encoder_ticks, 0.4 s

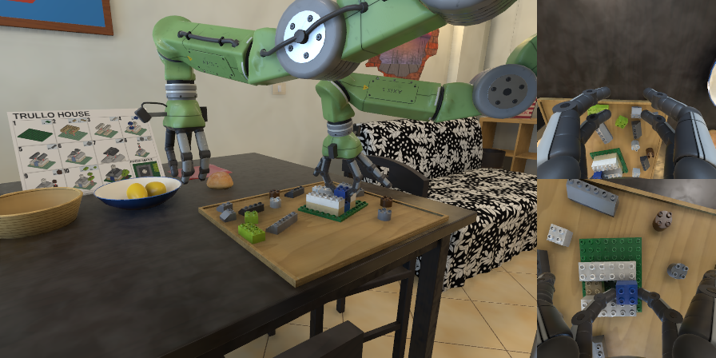R joints -36 -22 53 68 117 131 -30, 392 -54 77, 7 -27 -96, -96 -27 0, 126, tips 18 -98 132, 18 104 128, -18 22 147, -18 -22 147. L joints 19 -17 76 43 135 128 -64, 481 332 151, 0 0 -100, 100 1 0, 45, tips 18 30 147, 18 -30 147, -18 -31 146, -18 30 147. Torso joints 744. Base. Camera -137 541 303, 80 -54 -26, -56 -83 -1
1640,1792,2654,2820,3375,3537,1702,126,18,-98,132,18,104,128,-18,22,147,-18,-22,147,2260,1859,2911,2538,3580,3502,1325,45,18,30,147,18,-30,147,-18,-31,146,-18,30,147,744,0,0,2048

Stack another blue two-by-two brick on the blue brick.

1659,1790,2642,2835,3415,3519,1701,126,18,-98,132,18,103,128,-18,14,145,-18,-14,145,2260,1859,2911,2538,3580,3502,1325,45,18,30,146,18,-30,146,-18,-31,147,-18,30,146,744,0,0,2048
